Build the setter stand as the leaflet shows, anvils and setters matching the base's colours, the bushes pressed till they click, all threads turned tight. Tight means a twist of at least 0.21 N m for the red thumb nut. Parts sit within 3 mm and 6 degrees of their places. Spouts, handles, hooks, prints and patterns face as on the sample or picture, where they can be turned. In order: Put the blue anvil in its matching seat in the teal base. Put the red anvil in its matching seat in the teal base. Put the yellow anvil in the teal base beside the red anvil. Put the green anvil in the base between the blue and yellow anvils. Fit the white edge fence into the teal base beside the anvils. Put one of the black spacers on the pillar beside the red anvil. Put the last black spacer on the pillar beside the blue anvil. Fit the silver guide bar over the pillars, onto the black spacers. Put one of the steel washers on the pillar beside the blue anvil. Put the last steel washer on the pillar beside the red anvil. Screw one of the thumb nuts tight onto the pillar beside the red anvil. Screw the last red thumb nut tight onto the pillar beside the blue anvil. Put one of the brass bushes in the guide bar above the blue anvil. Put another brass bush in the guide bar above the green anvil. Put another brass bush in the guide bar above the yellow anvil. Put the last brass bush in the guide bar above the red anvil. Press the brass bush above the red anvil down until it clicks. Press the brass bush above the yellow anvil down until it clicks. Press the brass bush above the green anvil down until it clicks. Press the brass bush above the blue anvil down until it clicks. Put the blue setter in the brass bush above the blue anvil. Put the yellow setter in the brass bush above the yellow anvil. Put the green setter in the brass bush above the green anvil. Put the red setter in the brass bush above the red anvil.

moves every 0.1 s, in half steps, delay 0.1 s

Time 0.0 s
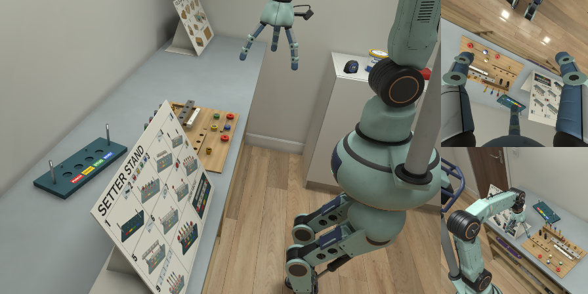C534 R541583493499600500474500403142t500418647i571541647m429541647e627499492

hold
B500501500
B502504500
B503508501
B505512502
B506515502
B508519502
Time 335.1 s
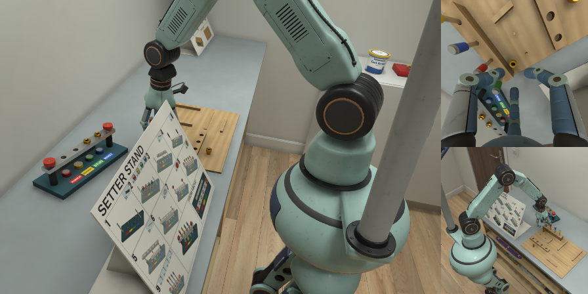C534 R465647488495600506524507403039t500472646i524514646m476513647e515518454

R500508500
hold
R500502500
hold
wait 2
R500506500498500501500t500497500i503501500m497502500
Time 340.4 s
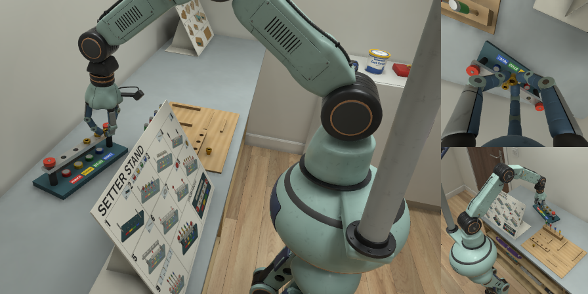C534 R429637464497600505460504408013t500483647i510506646m487509647e501527440

R427506481501532502500
R440512484501530502500t500510495i492496496m511491493
R458520486500524500500
R474524492500518500500
R487524495
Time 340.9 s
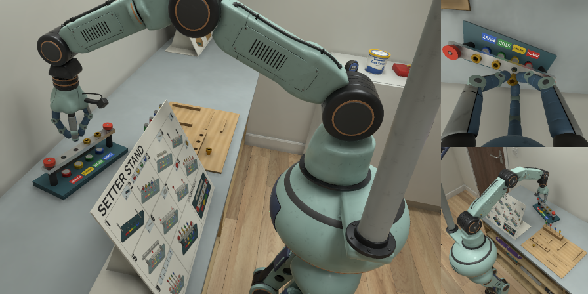C534 R411640458499600506436504423013t500483646i510506646m487509647e491545438

R497520497499502503500
R500516500
R501510502
hold
R500502500
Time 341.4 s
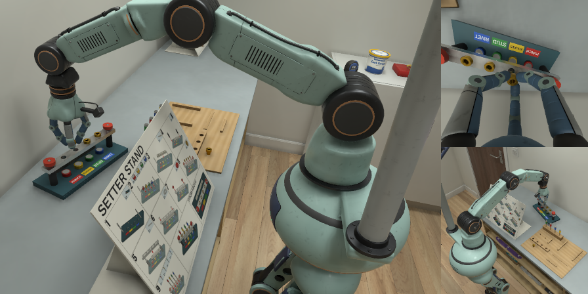C534 R409645458498600505433503426013t500483646i510506646m487509646e489549438

hold
hold
R500500500
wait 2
R503504501
R504508505501500502500
R504510505
R505510502i493496496
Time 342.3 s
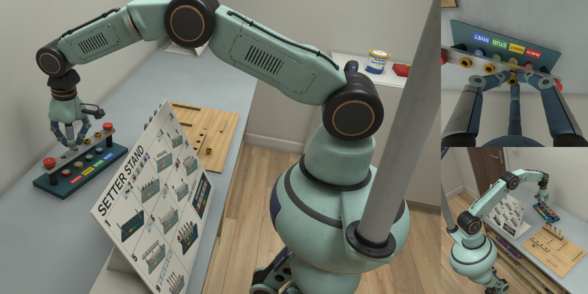C534 R410646458498600505433502426013t500483646i510506646m487509646e489548438

R503510501
R501506502
R501506502
R500506500
hold
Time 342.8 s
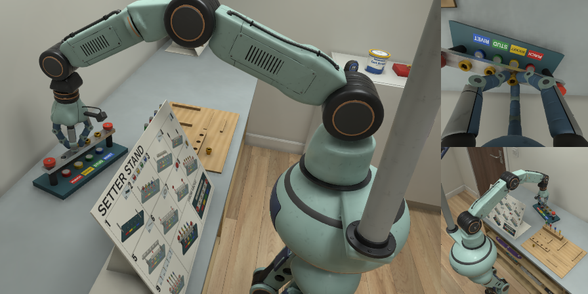C534 R410648459497600506433502426013t500483646i510506646m487509646e489549438

R500500500
hold
hold
Rt500506497i496498498m507494496
Rt500501500i499500500m501499500
Rt500498500i501501500m499501500
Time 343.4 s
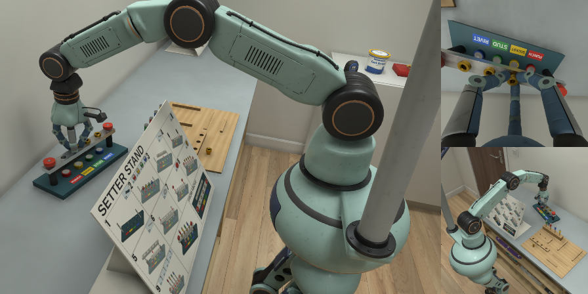C534 R410649459497600506433502426014t500483646i510506646m487509646e489549438

Rt500496500i503502500m497502500
Rt500492500i510505500m493503500
Rt500488500i514508500m489505500
Rt500493500i511506500m491504500
Rm495502500
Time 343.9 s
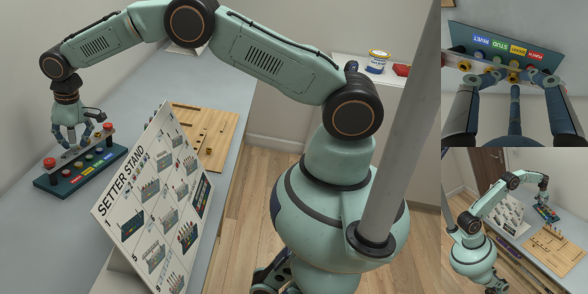C534 R410649459497600506433502426031t500474647i519511646m480513647e489549438

hold
Rm499500500
hold
R500498500
R500494500500502500500
R500484500500506500500
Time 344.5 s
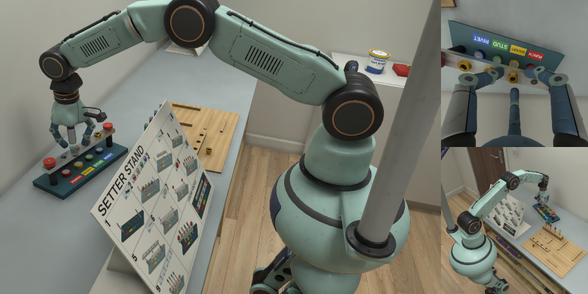C534 R410648459497600506433502426042t500471647i525514646m475515647e489549438

R504474505500512500500
R511466515500518500500
R522466529500520500500
R538468544499522498500
R552474555497522499500
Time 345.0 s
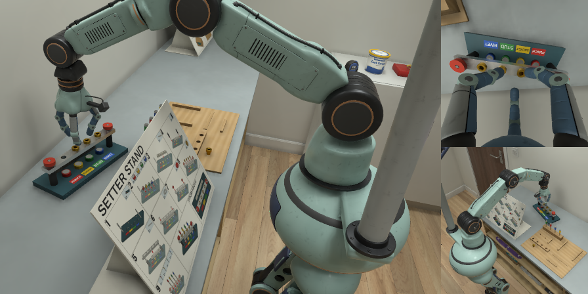C534 R414640463498600506423502436042t500471647i525514646m475515647e492543440

R565480565498522501500
R574486565499522498500
R580490564499522498500
R584494558499522498500
R588498552499522498500
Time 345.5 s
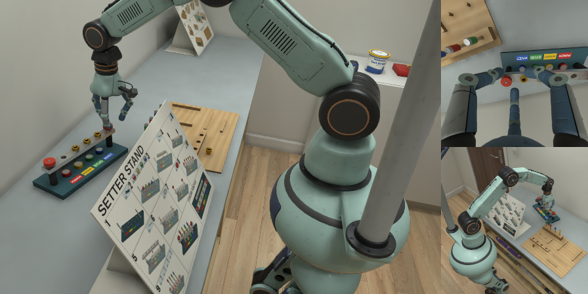C534 R434636481499600504411501454042t500471647i525514646m475515647e502530448

R593500547499522498500
R596502541497522499500
R597506534497522499500
R601508528499522498500
R602510521500522500500
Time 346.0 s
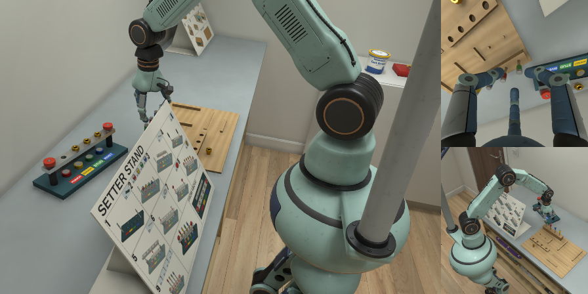C534 R460637493500600503403501474042t500471647i525514646m475515647e515519454

R602512515500522500500
R601516508499522498500
R600522502497522499500
R595528496497520499500
R587534493499520498500
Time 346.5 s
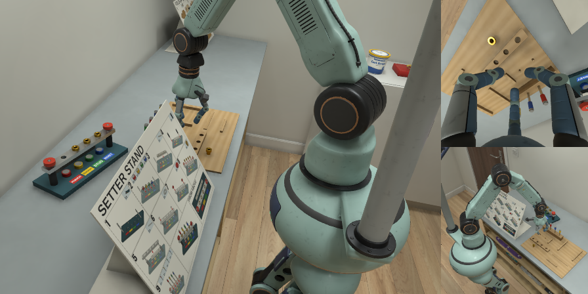C534 R485641495500600502400500493042t500471647i525514646m475515647e526510457

R575538490499522498500
R555544490500522500500
R538546491500520500500
R522542494497516499500
R510536498498512501500
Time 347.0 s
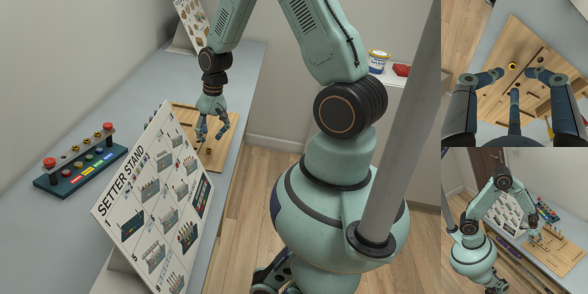C534 R504652493500600501401500513042t500471647i525514646m475515647e529511462

R502528499500506500500
R500520500
R500514500
R498508501
R498504501
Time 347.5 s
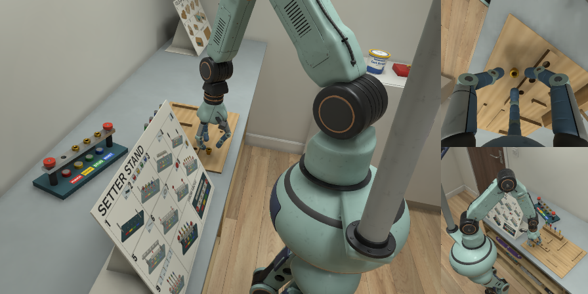C534 R505659493500600500402500518042t500471647i525514646m475515647e526516466

R500502500
hold
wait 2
Rt500505500i496498501m505497500
hold
Rt500505500i496498500
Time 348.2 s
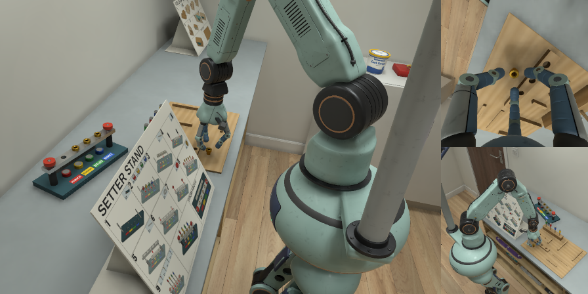C534 R505660493500600500402500518037t500474647i523513647m477514647e526516466

Rt500503499i496498498m504497498
R500502500t500501500i498499500m501499500
R503508501501500502500
R503512501
R503516501
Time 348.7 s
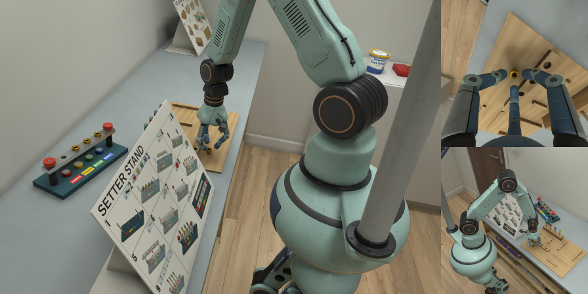C534 R505661493499600500402499518030t500477646i520512647m480511647e526517467

R500520500
R498518501
R500512500
R500506500
hold
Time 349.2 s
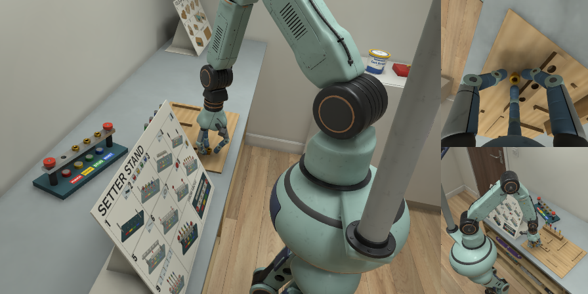C534 R505665493499600500402499518030t500477646i520511647m480511647e524520469

hold
Rt500503500i496498500m504498500
Rt500505500i495497500m505497500
Rt500505500i495497500m505497500
Rt500505500i495497500m505497500
Rt500505500i495497500m505497500
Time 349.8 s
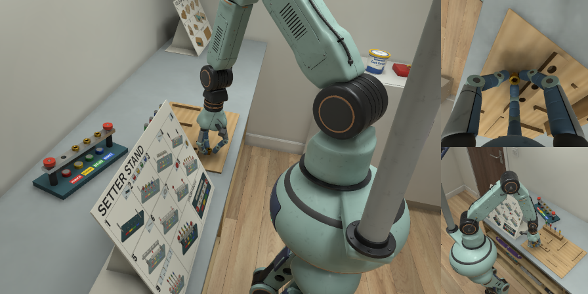C534 R505665493499600500402499518021t500481647i516509647m484509647e524520469

Rt500505500i497498499m503498499
Rt500502498i495497497m505497497
Rt500505497i491495495m509495495
Rt500508495i487493493m512493493
R500492500500496500500i488493493m511494494
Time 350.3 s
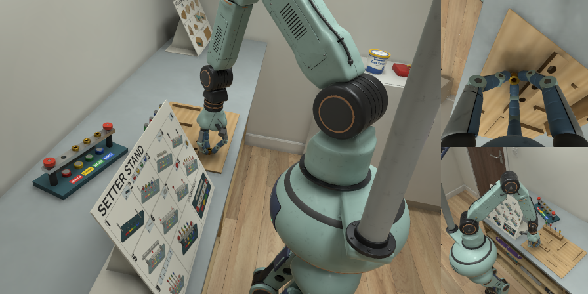C534 R505665493499600500402499518016t500483646i513508647m487507647e524520469

R500478500500492500500
R496464500500488500500
R490454502500484500500
R478442504500482500500
R462436504500482500500
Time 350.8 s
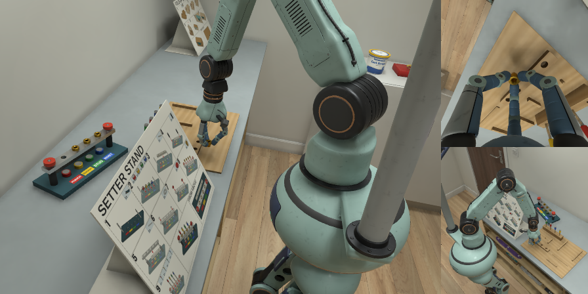C534 R504656493499600500400499508014t500484646i513507647m487507646e527515465

R441438505500482500500
R423444505500482500500
R410452500500480500500
R403460496500480500500
R399468492500482500500
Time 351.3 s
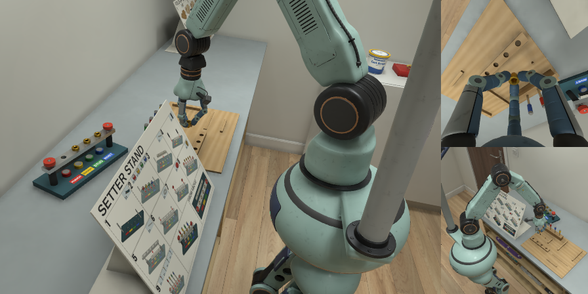C534 R484641494499600501401499489014t500484646i513507647m487507646e527510457

R397474486500482500500
R399480481500482500500
R402484475498482501500
R400486469498482501500
R401488462501482502500
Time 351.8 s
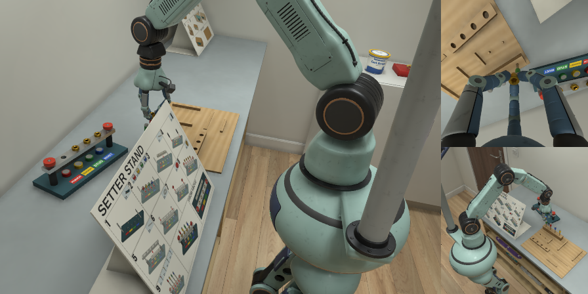C534 R456634488500600500404500472014t500484646i513507647m487507646e516517453

R405492456501482502500
R407494453500480500500
R409498447498480501500i490493494
R411500442499482503500
R415504436501482502500
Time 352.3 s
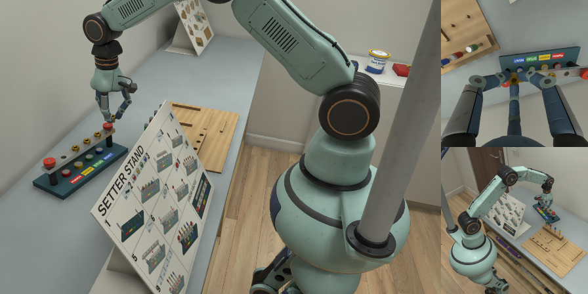C534 R430632475500600500411500455015t500484646i513507647m487507646e503528448

R420506433500482500500
R428510434498482501500
R437514436499482503500
R449520442501482502500
R459524451500482500500
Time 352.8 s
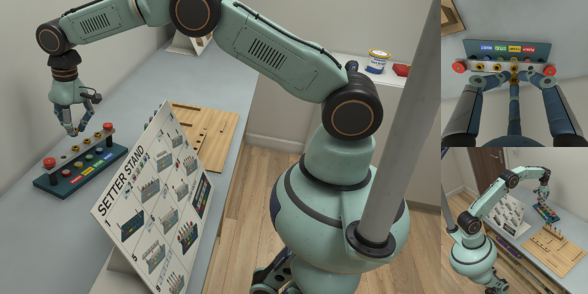C534 R410635457500600500420500440015t500484646i513507647m487507646e492543439

R473530466500484500500
R484532479499488503500
R494528492499494503500
R499522498500498500500
R500516500
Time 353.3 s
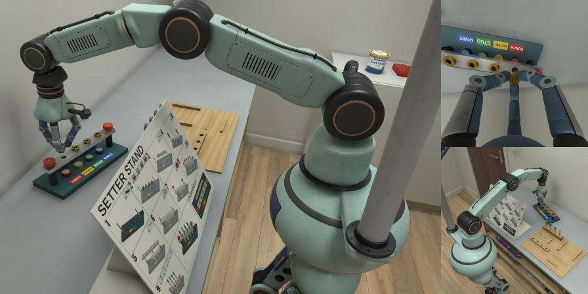C534 R405642450500600500427500432015t500484646i513507647m487507646e487554435

R498512501
R500508500
hold
hold
R500500500
hold
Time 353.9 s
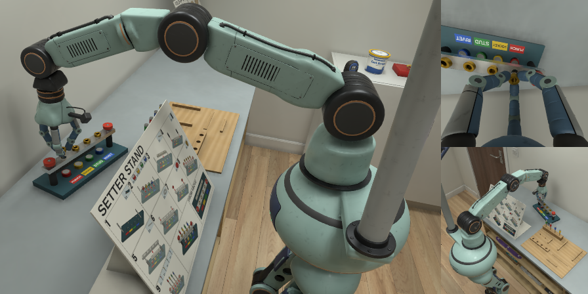C534 R405645450500600500427500432015t500484646i513507647m487507646e486556435

hold
R502502499
R502506499499500503500
R502508499
R502508499
R499508498
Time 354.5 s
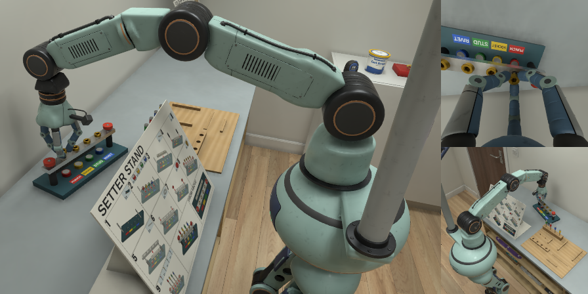C534 R405647450499600500427499432015t500484646i513507647m487507646e487555435

R499508498
R500508500
R500506500
hold
hold
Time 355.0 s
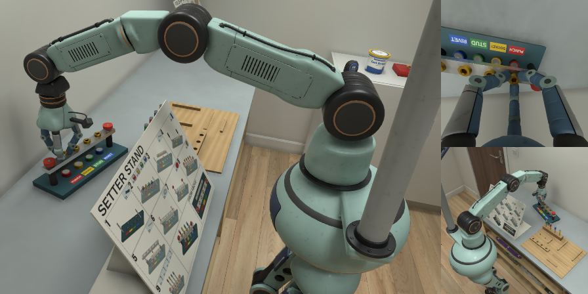C534 R405649449499600500427499432015t500484646i513507647m487507646e486556435

R500500500
hold
Rt500506497i492495495m507496496
Rt500502499i497498499m503498499
Rt500499500i501501500m499501500
Rt500497500i503502500m497502500
Rt500496500i503502500m496502500
hold
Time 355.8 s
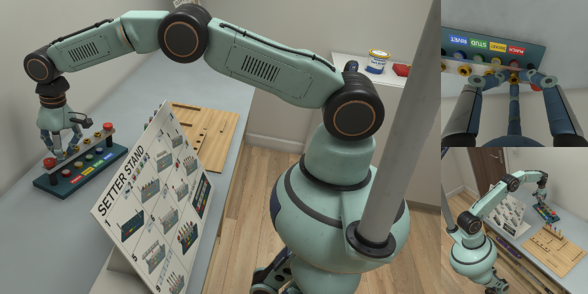C534 R405649449499600500427499432019t500482646i515508647m486508647e486556435

Rt500499500i503502500m497502500
Rt500499500
hold
hold
R500498500
R500492500
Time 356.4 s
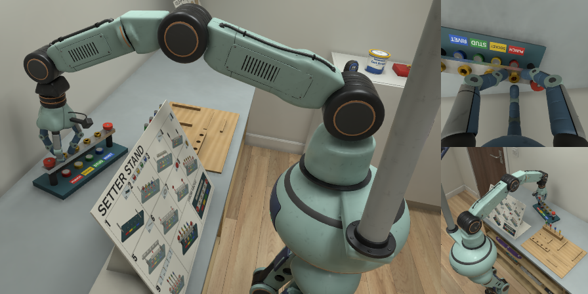C534 R405649449499600500427499432027t500479646i519511647m482511647e486556435

R500484500
R501476502
R501470502
R501472502
R501480502
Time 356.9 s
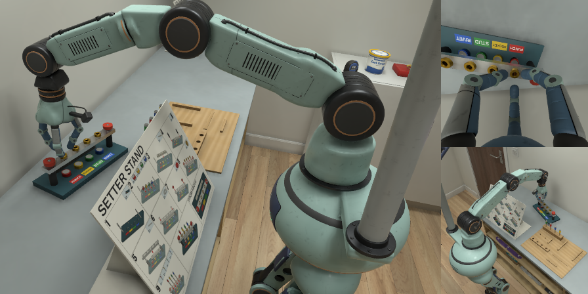C534 R405644450499600500427499432027t500479646i519511647m482511647e487553435

R500498500
R500512500
R500514500
R500510500
R500508500
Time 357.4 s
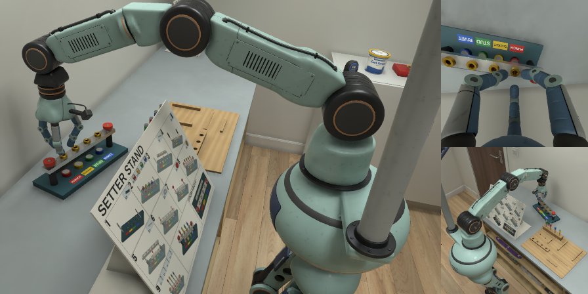C534 R405643450499600500427499432027t500479646i519511647m482511647e487553435

hold
hold
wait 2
Rt500504500i495498500m504498500
hold
Rt500504501i495497500m504498500
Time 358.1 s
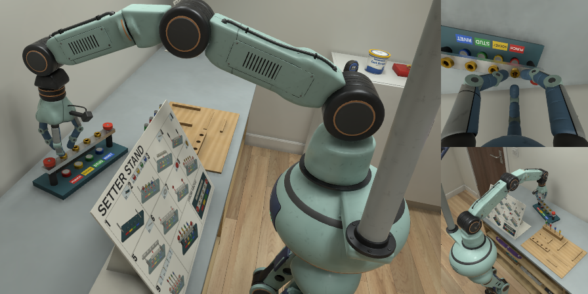C534 R405644450499600500427499432023t500481646i517510647m483510647e487553435

Rt500504501i495497500m504497500
Rt500505500i495497500m504497500
Rt500506500i495497500m504497500
Rt500506500i495497500m505498500
Rt500505500i495497500m505498500
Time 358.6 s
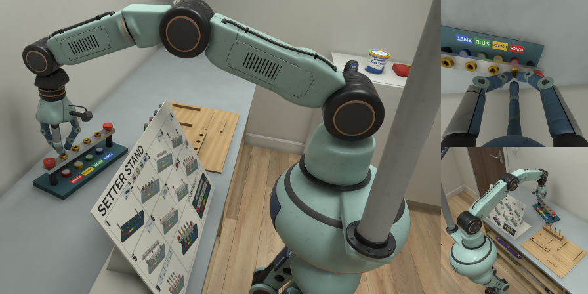C534 R405644450499600500427499432008t500488647i510506647m489506647e487553435

Rt500506500i495497500m505498500
Rt500505500m505497500
R500502500t500505497i493495495m507496496
R500506500t500506497i492495496m507496496
R500508500
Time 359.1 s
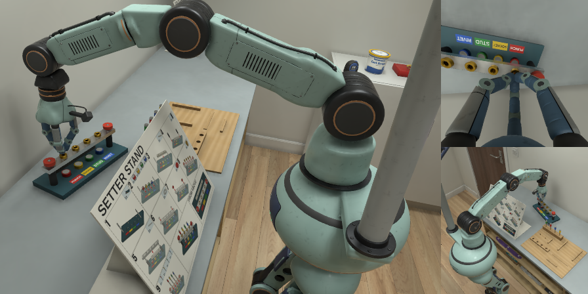C534 R405644450499600500427499432000t500493647i506504647m493504647e487553436

R500508500
R500508500
R500512500
R500514500
R500518500t500505497i494497496
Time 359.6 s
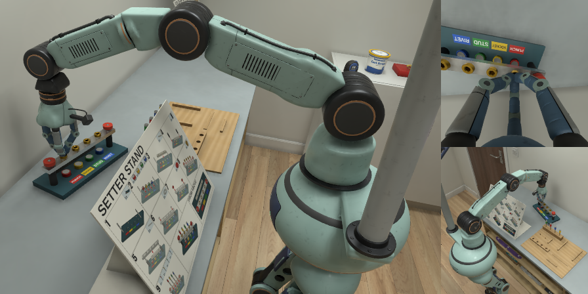C534 R405646450499600500427499432000t500493647i506503648m493504647e487555436

R500524500t500513493i484491489m515491490
R500530500500500500500t500519488i476486482m523487483
R500534500t500515492i481489488m518490488
R498536501t500515492i481489487m518490488
Rt500516491i480488486m519489487
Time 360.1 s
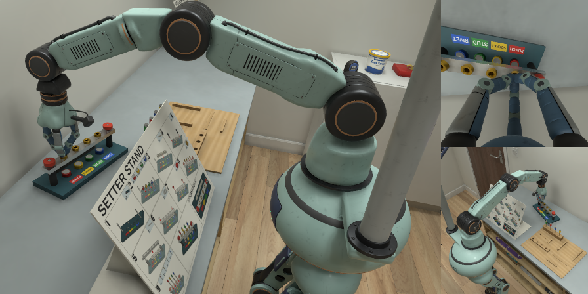C534 R405647450498600500427498432000t500494646i505503646m494503646e487555436

Ri479488486m520489486
Rt500517490i478487484m521488485
Rt500518490i477486484m522488484
R498536501t500519489i476486483m523487483
R498530501t500520488i475485481m524486482
R498520501m524486481
R498506501t500521487i474484479m525486480
R498494501t500522486i473484478m526485479
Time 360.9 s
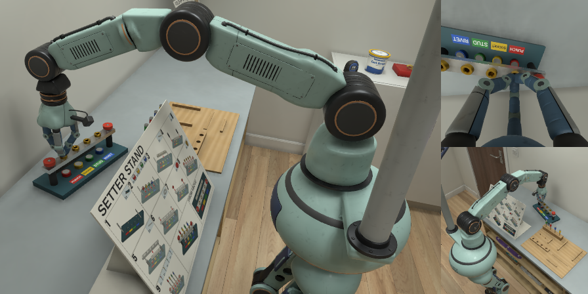C534 R405647450498600500427499432000t500494646i505503646m494503646e487555436

R502484510i472483477m527484478
R511478524t500523485i471483476m528484477
R518484534t500524485i470482475m528484476
R520496539t500524484i470482474m529483475
R518504534t500525483i469482472m530483473
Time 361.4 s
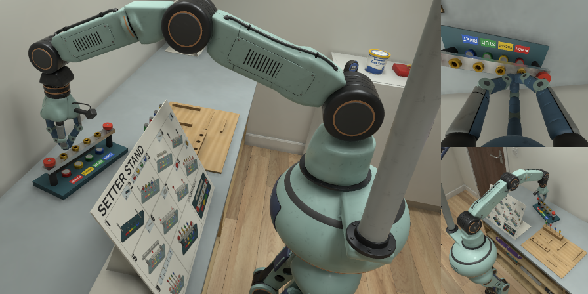C534 R407643454498600500427499432000t500494646i505503647m495503646e488551438

R513510523t500526482i468481470m531482472
R506512513t500526481m531482471
R502510504t500521486i473485478m525485479
R500512500t500514490i481489485m518489486
R500514500t500507495i488494492m510493493
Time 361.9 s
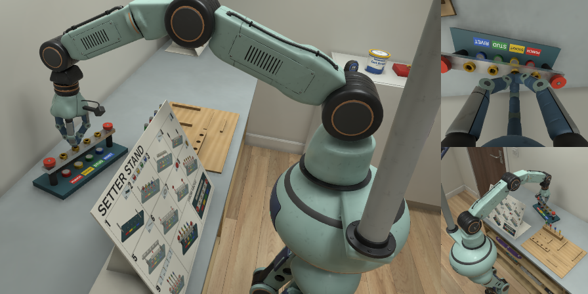C534 R410645460498600500427499432000t500495646i505503647m494503646e489550441

R500514500t500502498i496498497m502497497
R502516499i496499498m502497498
R502522499t500519488i476488481m523486482
R502528499t500531476i464480462m536479463
R500532500i463479462m536479463
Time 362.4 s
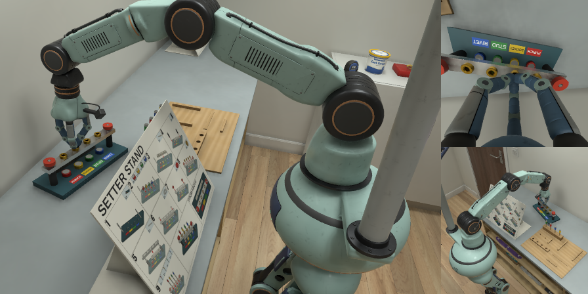C534 R410647460498600500427498432000t500493646i505504646m493503646e489551441

R500534500t500531477i464478462m536479462
Rt500531477i463478461m537479462
Rt500532476i463477460m538479461
Rt500532475i462477458m538478459
Rt500533474i462476457m539478458
Rt500534474i461475456m540478457
R497526499t500534473i460475455m541477456
R497516499t500535472i460475453m541477454
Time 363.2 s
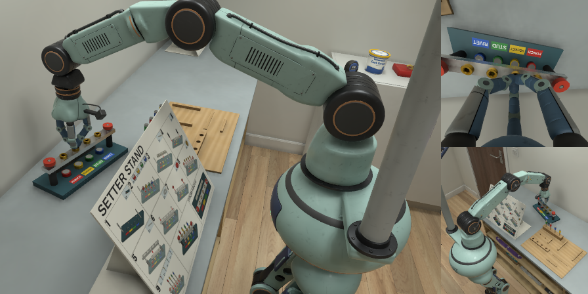C534 R410647460498600500427499432000t500495645i503504645m494503645e489551441

R497504499t500535470i460475451m541477452
R499492498t500536469i459475449m542477450
R503482507i459474448
R513476523t500537468i459474447m543476448
R519486535t500537467i458474445m543476447
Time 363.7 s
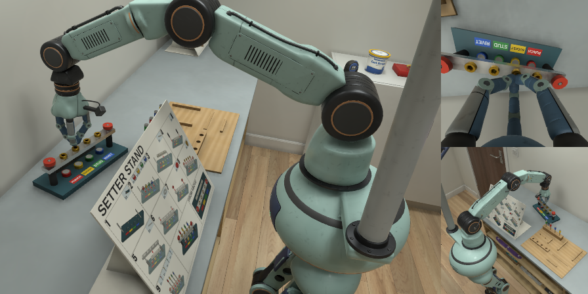C534 R410645460498600500427499432000t500495645i503504646m494503646e490549441

R519496540t500538466i458473444m543476445
R518504534i458473443m544476444
R513510523t500538465i457473442m544475443
R505512511t500538463i458474440m544476441
R502512504t500534469i460475449m541478450
